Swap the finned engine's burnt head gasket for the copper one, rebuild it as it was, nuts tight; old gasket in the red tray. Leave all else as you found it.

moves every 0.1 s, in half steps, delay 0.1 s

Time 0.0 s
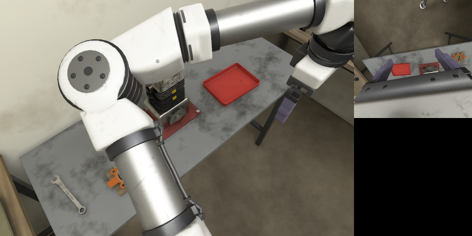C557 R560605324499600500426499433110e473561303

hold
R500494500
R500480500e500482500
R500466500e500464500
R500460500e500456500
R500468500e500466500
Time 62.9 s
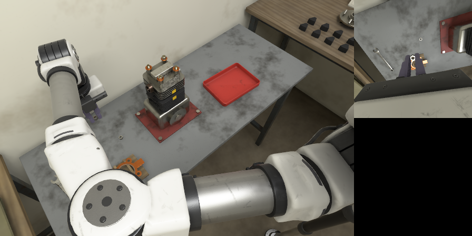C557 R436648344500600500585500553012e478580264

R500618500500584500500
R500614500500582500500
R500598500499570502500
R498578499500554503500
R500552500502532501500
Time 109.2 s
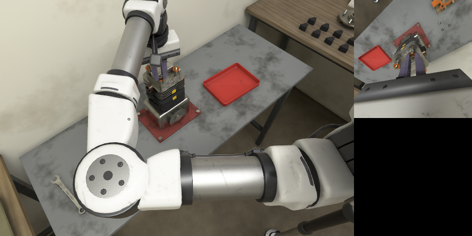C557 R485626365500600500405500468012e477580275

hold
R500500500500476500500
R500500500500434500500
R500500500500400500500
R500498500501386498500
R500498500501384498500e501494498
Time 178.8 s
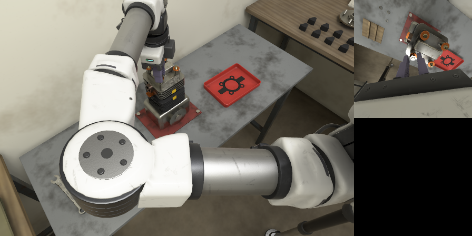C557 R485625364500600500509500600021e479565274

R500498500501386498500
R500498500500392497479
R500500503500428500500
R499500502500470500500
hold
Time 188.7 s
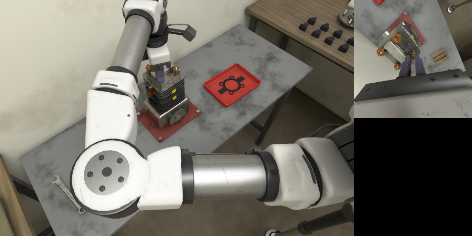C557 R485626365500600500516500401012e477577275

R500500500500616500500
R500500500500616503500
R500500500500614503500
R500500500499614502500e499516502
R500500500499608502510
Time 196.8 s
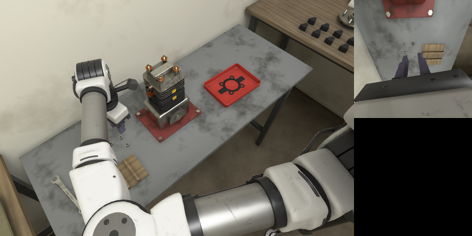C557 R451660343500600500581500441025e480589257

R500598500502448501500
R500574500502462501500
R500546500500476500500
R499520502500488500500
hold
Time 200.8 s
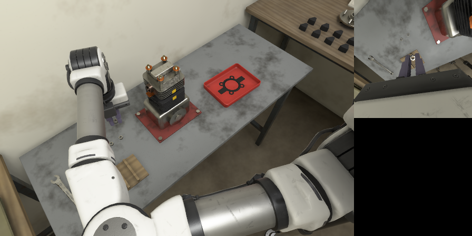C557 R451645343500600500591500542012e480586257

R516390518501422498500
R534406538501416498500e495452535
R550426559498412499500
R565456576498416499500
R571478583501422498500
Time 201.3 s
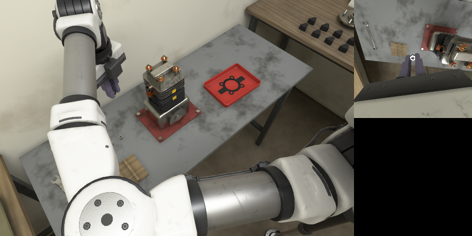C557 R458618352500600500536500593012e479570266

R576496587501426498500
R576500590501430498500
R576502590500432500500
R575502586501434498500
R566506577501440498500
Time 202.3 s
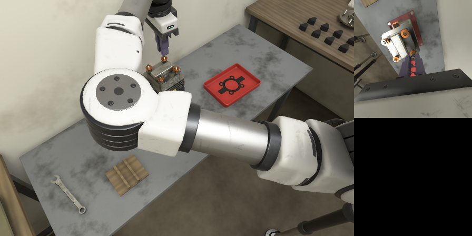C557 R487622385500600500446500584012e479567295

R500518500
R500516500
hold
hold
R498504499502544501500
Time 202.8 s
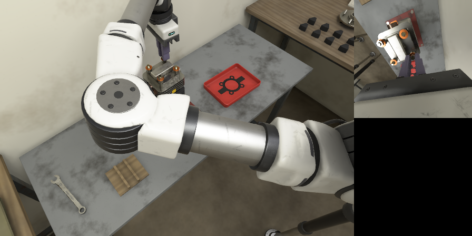C557 R487625385500600500447500585012e479568295

R498504499502586501500
R498504499500608500500
R498504499499610502500
R497504500499612502500
R497504500500612503500
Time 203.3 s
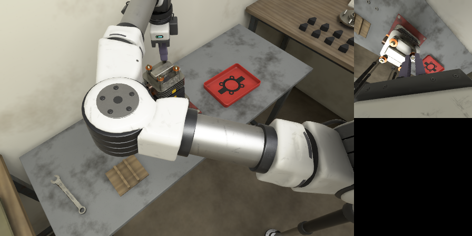C557 R487625385500600500509500600012e478570295

R497504500502612501500e497520500
R499504502500612500500
R499504502499612502500
R499504502500612503500
R499504502502612501500
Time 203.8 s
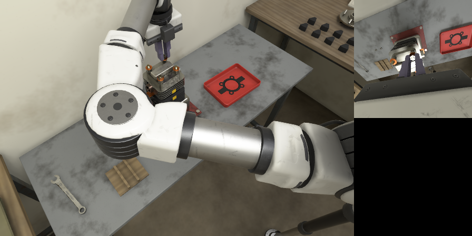C557 R487625385500600500591500541012e478574295

R499504502500612500500
R499504502500612500500
R500504503500612500500
R500504503502612501500
R502504501502612501500e499516502
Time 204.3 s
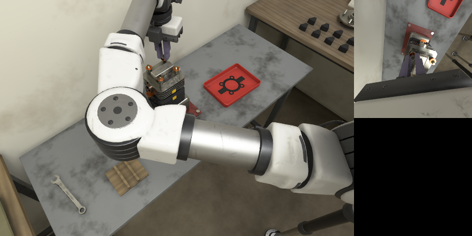C557 R487625385500600500590500457012e478575295

R502504501500612500500
R502504501499612502500
R502504501499612502500
R502504501499612502500
R503504500500612500500
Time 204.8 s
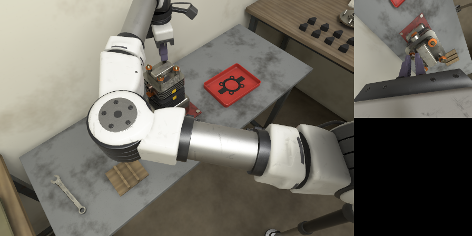C557 R487626385500600500507500400012e478578295

R503504500500612500500
R503504500500612500500
R501504498499612502500
R501504498499612502500
R501504498499606502510e500510503
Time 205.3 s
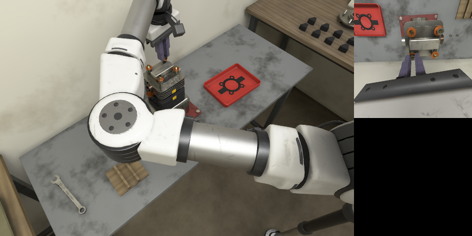C557 R487626385500600501422500437012e477579295

R501504498499570502509
hold
hold
hold
hold
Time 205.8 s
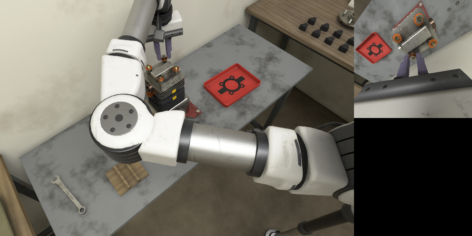C557 R487626385500600500404500473021e477580296

R500498500500494500500
R500498500500456500500
R500500500501414498500
R500500500500390497500
R500500500500386497500e500498500
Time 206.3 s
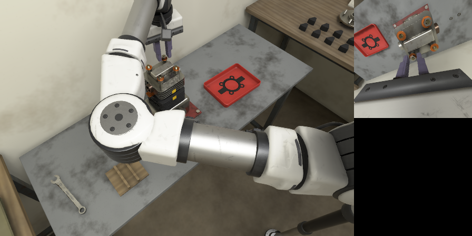C557 R487626385500600501421500438021e477579295

R500500500498384499500
R500500500500384500500
R500500500500384500500
R500498500501386498500e500496500
R500500500501386498500
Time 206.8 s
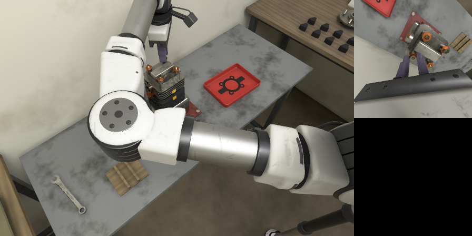C557 R487626385500600500500500400021e478578295

R500500500501384498500
R500500500500384500500
R500498500500384500500e500496500
R500500500501384498500
R500500500501384498500
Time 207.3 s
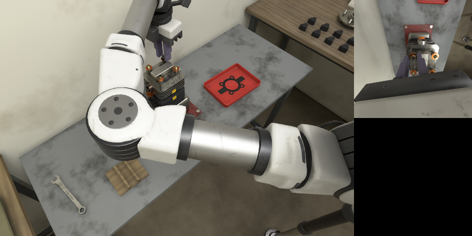C557 R487626385500600500589500455021e478576295

R500500500500384497500
R500498500498384499500
R500500500500386500500
R500500500500386500500
R500500500501384498500
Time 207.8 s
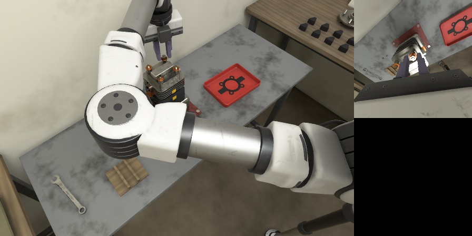C557 R487626385500600500591500542021e478574295

R500500500501384498500e501492498
R500500500500384500500
R500500500500384500500
R500498500501384498500
R500500500501386498500
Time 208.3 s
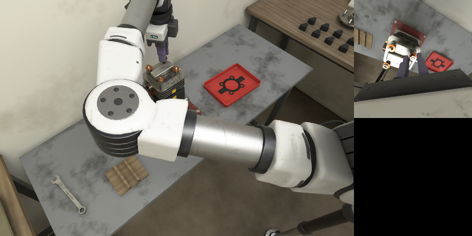C557 R487626385500600500502500600021e478570295

R500500500501386498500e502490501
R500498500498392499479
R500498500498428499500
R500500500500470500500
hold
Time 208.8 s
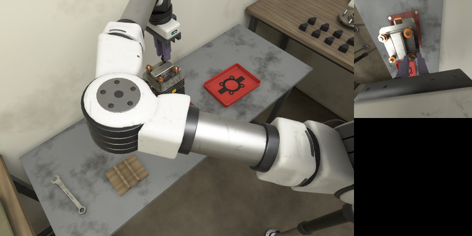C557 R487625385500600500429500570013e479567295

hold
hold
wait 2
R500502500500544500500
R500502500500590500500
R500502500500614500500
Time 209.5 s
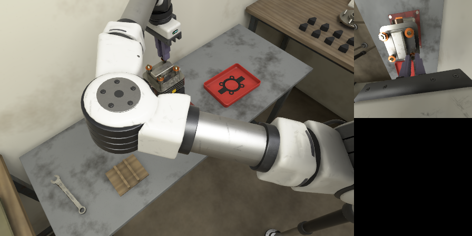C557 R487625385500600500443500582012e479568295

R500502500500616503500
R500502500500616503500
R500502500499616502500
R500502500500616500500e497520500
R500502500500616500500
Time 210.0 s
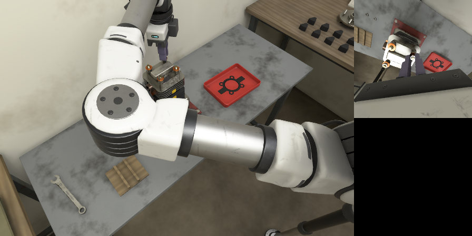C557 R487625385500600500529500596012e478571295

R500502500500616500500
R500502500500616500500
R500502500500616500500
R500502500500616500500
R500502500500616503500
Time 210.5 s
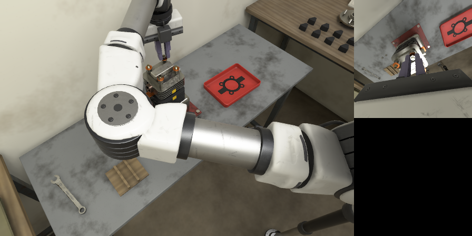C557 R487625385500600500599500516012e478575295

R500502500500616503500
R500502500500616500500
R500502500500614500500
R500502500499614502500
R500502500499616502500e499516504
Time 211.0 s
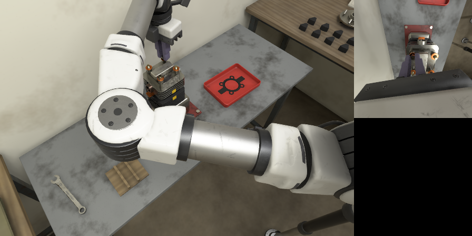C557 R487625385500600500567500426012e478576295

R500502500499616502500
R500502500500616500500
R500502500500616500500
R500502500500616500500
R500502500500616503500
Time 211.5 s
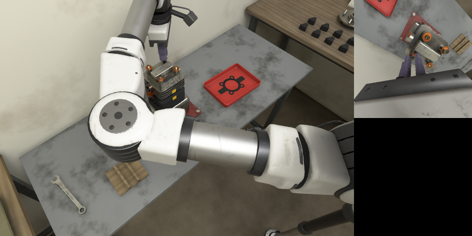C557 R487625385500600500482500402012e477579296

R500502500500616503500
R500502500499616502500
R500502500500608500510
R500502500500570500509
hold
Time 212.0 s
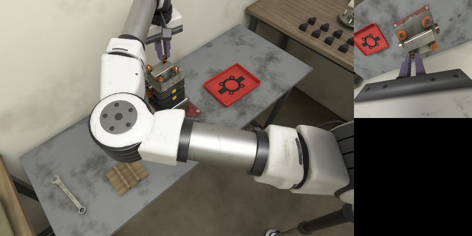C557 R487626385500600500405500468012e477580296

R500502500499504502500
R500500500500492500500
R500500500500456500500
R500500500500414500500e500500500
R500500500500390500500
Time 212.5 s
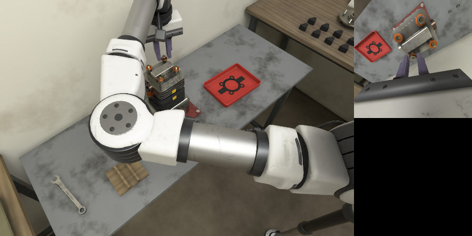C557 R487626385500600500411500455021e477579296

R500500500501386498500
R500500500501384498500
R500500500501384498500
R500498500498384499500
R500500500498384499500e500500500
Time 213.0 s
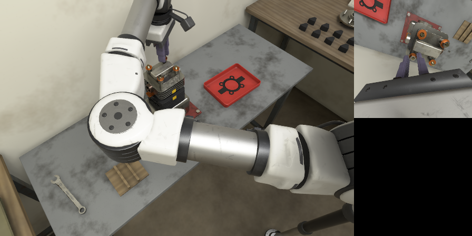C557 R487626385500600500489500401021e478578295

R500500500501384498500
R500500500501384498500
R500500500500386500500
R502500501500386500500
R500500500501384498500
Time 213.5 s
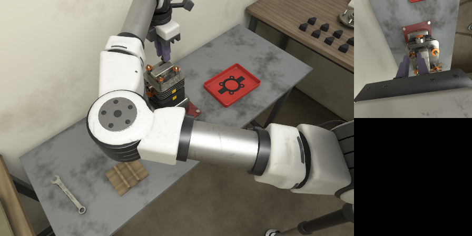C557 R487626385500600500578500438021e478576296

R498500499501384498500
R498500499501384498500
R500500500500384500500
R502500501500384500500e502494501
R502500501501384498500
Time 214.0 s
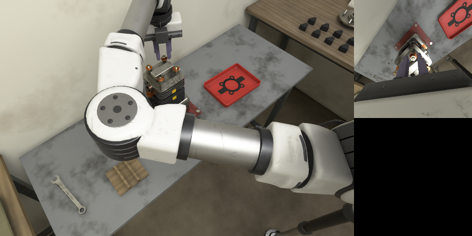C557 R487626385500600500594500533021e478574295

R500500500501386498500
R498498499500386497500
R500500500498384499500
R500500500500384500500
R500500500500384500500e500494500
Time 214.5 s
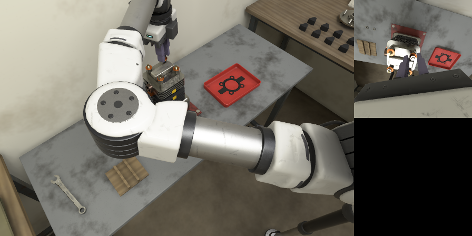C557 R487626385500600500532500595021e478572295

R500500500501384498500
R500500500501384498500
R500500500500392500479
R500500500500430500500
hold
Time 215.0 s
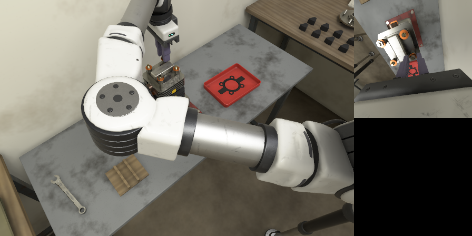C557 R487626385500600500438500579021e479569295

R500500500500494500500
hold
R500500500500500500500
hold
hold
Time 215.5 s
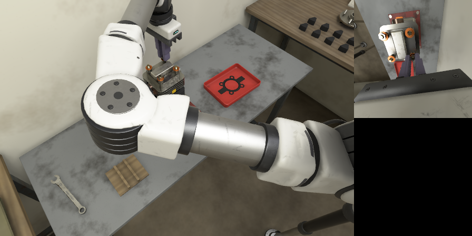C557 R487626385500600500428500570012e479568295

R500500500500546500500
R500500500500590500500
R498500499500614500500
R498500499500614500500
R500500500499614502500
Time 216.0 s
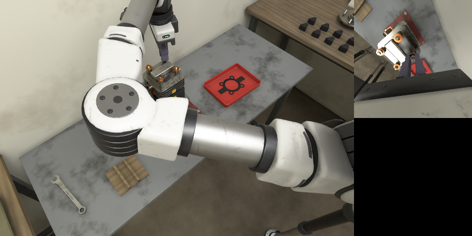C557 R487626385500600500490500599012e478570295

R500500500500616503500
R500500500502616501500e497520500
R500500500500616500500
R500500500499616502500
R500500500499616502500
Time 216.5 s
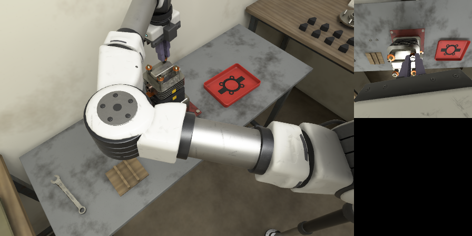C557 R487626385500600500572500569012e478574295

R500500500500616500500
R500500500500616500500
R500500500502614501500
R500500500502614501500
R500500500500616503500
